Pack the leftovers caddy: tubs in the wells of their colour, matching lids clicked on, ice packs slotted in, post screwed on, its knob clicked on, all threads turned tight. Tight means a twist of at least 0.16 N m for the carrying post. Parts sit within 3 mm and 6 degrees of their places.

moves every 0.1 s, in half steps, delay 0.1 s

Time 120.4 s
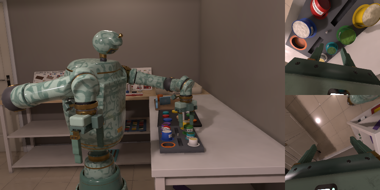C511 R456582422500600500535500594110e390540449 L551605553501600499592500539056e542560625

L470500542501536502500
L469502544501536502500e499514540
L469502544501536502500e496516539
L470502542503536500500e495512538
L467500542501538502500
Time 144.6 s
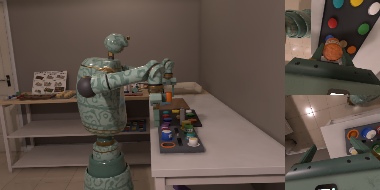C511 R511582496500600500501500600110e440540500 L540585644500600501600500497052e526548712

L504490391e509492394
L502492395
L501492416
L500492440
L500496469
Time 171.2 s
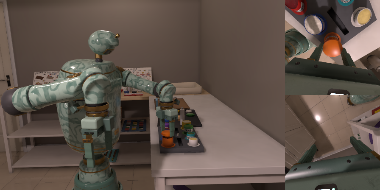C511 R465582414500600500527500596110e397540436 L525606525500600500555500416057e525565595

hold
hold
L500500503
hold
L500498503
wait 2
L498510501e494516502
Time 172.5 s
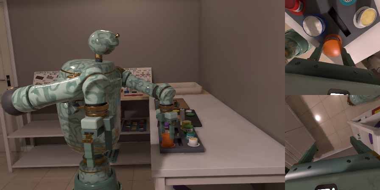C511 R465582414500600500527500596110e397540436 L525610525500600501555501416057e524569596

hold
hold
L498498501499500498510
L498498501500500500509
hold
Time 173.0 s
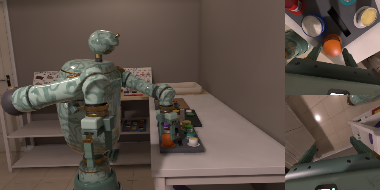C511 R465582414500600500527500596110e397540436 L525610526500600500555500416067e524569596

hold
L500492500
L501480502
L501478502
L501486502
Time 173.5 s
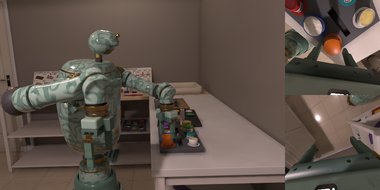C511 R465582414500600500527500596110e397540436 L525607526500600500555500416066e525567596

L500494500
hold
hold
L500500500499500498463
hold
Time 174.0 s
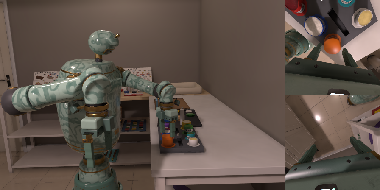C511 R465582414500600500527500596110e397540436 L526607525500600500555500416058e525566596

L498498501500500500500
L498498501
L500500500
L500508500
L498516501
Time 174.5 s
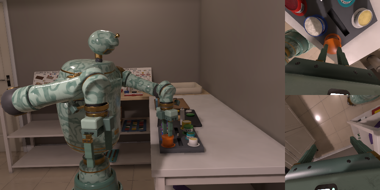C511 R465582414500600500527500596110e397540436 L526607525500600500555500416029e525567596

L498518501
L500520503
L500524503
L500524503
L500524503
hold
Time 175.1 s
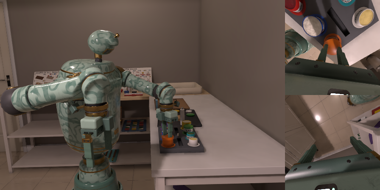C511 R465582415500600500527500596110e397540436 L525608525501600500555499416029e524568596

hold
L500510503
L499494506
L501482520
L502476540500500500540
L506482567500500500540e521498563
L509494590500500500532
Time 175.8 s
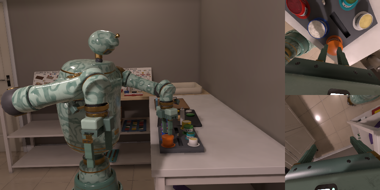C511 R465582414500600500527500596110e397540436 L526605531501600500555500416057e528566604

L511502602
L511504605501500502500
L511504605e505508601
L511506605e495510602
L511508605e488508603
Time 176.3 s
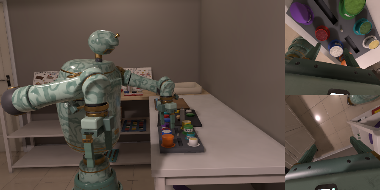C511 R465582414500600500527500596110e397540436 L529606558501600499555499416073e530568632

L509508606e481506603
L509508606e474504601
L511506605501500502500e467502599
L511506605e459500595
L511508605e452498593
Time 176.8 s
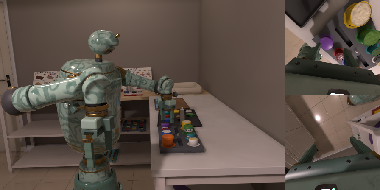C511 R465582414500600500527500596110e397540436 L532607586501600499555499416073e522569659

L511508605501500502500e445494591
L509508603
L509508603
L509508603
L511508605
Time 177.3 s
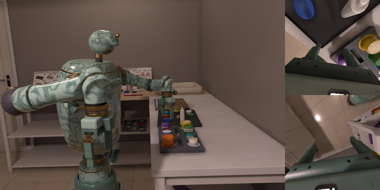C511 R465582414500600500527500596110e397540436 L535610614500600499555499416073e506565683

L511510605
L510514600
L509518590
L507524566
L503526539
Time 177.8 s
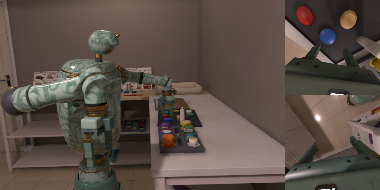C511 R465582415500600500527500596110e397540436 L537614641500600500555500416073e490552696

L501520517
L499510506
hold
hold
hold
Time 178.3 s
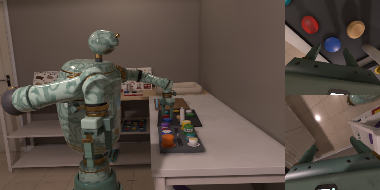C511 R465582415500600500527500596110e397540436 L538617644500600500555500416073e489551697

hold
hold
L499500498
hold
L499498498
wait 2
L500518500
L500536500
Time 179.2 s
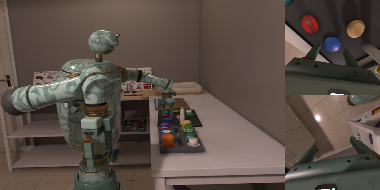C511 R465582415500600500527500596110e397540436 L538617644501600500555500416073e490552696

L500536500
L500524500500500500500
L497512500
hold
hold
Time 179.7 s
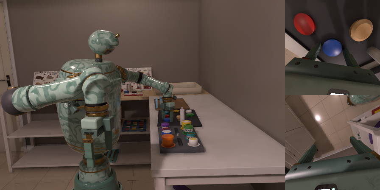C511 R465582415500600500527500596110e397540436 L538624644500600500555500416073e490555696

L500500500500500500460
L500500500500500500460
L500498500500500500460
L500498500500500500490
L500496500500500500490
L500482500500500500490
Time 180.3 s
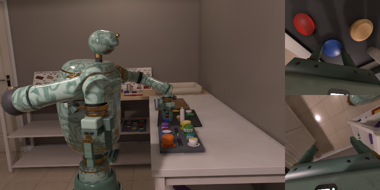C511 R465582415500600500527500596110e397540436 L538624643500600500555500416058e490555696

L500464500
L498456501
L498458501
L500474500
hold
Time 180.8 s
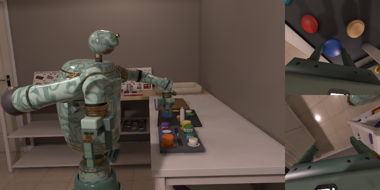C511 R465582414500600500527500596110e397540436 L538615644500600500555500416058e489551697

hold
hold
L498488481
L494476458
L492474429
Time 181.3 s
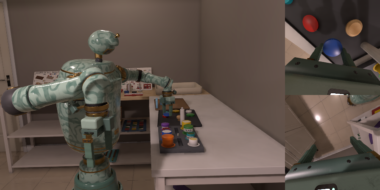C511 R465582415500600500527500596110e397540436 L537613641500600500555500416058e492554695

L489478408
L488482399
L489486398
L489488398
L488486396
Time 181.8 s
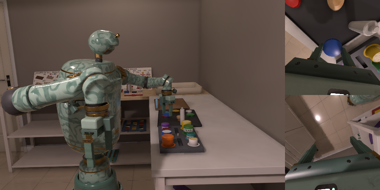C511 R465582415500600500527500596110e397540436 L535608616500600500555500416058e509566679

L486486398
L486488398
L488488396499500498500e553506407
L488486396e547502402
L486486398e541496402
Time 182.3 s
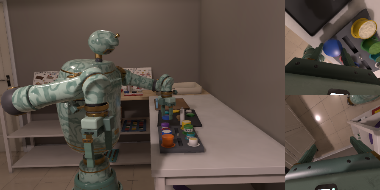C511 R465582415500600500527500596110e397540436 L531605587500600501555500416058e525567654

L486488398e533492401
L486488398e524492400
L488488396e516492399
L488494399e507496401
L488498404e499500408
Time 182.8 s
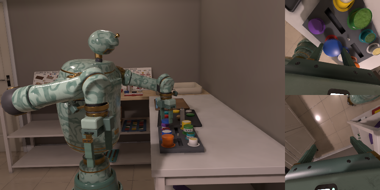C511 R465582414500600500527500596110e397540436 L528602559500600501555501416058e532564626

L492510429e494510433
L493518457e491520461
L498516481
hold
L500502500
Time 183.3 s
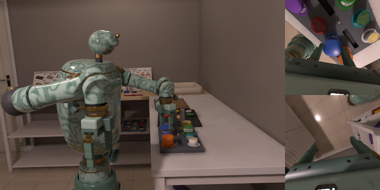C511 R465582414500600500527500596110e397540436 L526605545500600500555500416058e530567615

hold
hold
hold
L498510504
L498520504
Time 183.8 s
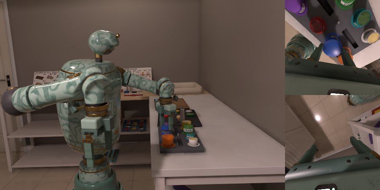C511 R465582414500600500527500596110e397540436 L526606546500600500555500416058e530568616

L497522503
L498520501
hold
hold
L500500500
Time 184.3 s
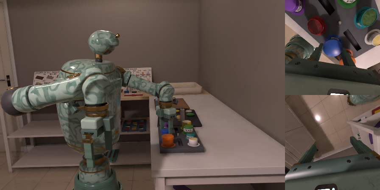C511 R465582414500600500527500596110e397540436 L526610546500600500555500416058e529571616

hold
L498500501500500500510
L498498501500500500509
hold
hold
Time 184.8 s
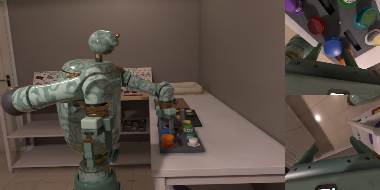C511 R465582414500600500527500596110e397540436 L526610546500600500555500416067e529571616

L500498500
L501488502
L501480502
L501482502
hold
L500496500
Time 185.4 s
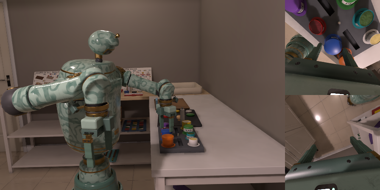C511 R465582414500600500527500596110e397540436 L526607546500600500555500416067e530568616

L500498500500500500463
hold
hold
hold
L498500501
L498508501
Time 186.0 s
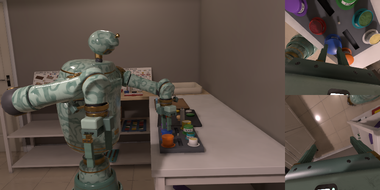C511 R465582414500600500527500596110e397540436 L526607546500600500555500416030e530568616

L500516500
L500518500
L500522500
L500524500
L500526500
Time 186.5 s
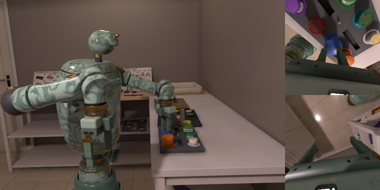C511 R464581415500600500527500596110e397540436 L526608546500600500555500416030e529570616

hold
hold
L500510500e494512499
L500494503e500500503
L501482520
L503474542499500498532
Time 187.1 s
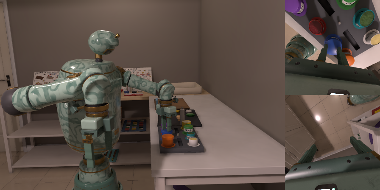C511 R465582414500600500527500596110e397540436 L527607547500600500555500416030e530569618

L506482570
L508492592
L508500605501500502500e491504600
L508504607e483508602
L509506606e475506603
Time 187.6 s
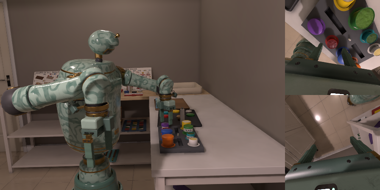C511 R465582414500600500527500596110e397540436 L529605571501600499555499416062e529568641

L509506606e467504602
L509506606
L509508606501500502500
L509508606
L508508607
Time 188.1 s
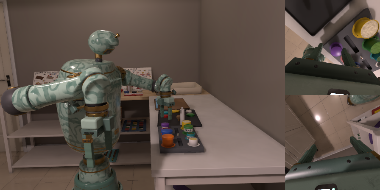C511 R465582414500600500527500596110e397540436 L531607600500600499555499416062e517568669

L508508607e431486587
L508506605e430480578
L509506606501500502500
L508508605
L509508606
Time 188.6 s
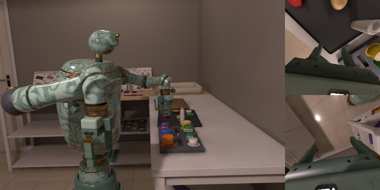C511 R465582415500600500527500596110e397540436 L533609628500600500555500416062e497559691

L509506606
L508506605
L508510605
L509512603
L509516596
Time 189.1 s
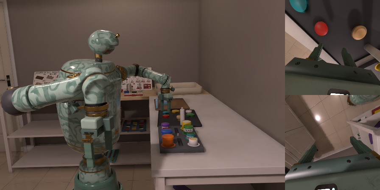C511 R465582415500600500527500596110e397540436 L536611656500600500554500416062e482537700

L506524570
L502528540
L500520516
L501508504
hold
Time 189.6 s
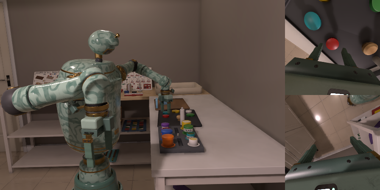C511 R465582415500600500527500596110e397540436 L537616667500600500554500416062e480533700

hold
L497522500
L498542501
L498542501
L500530500
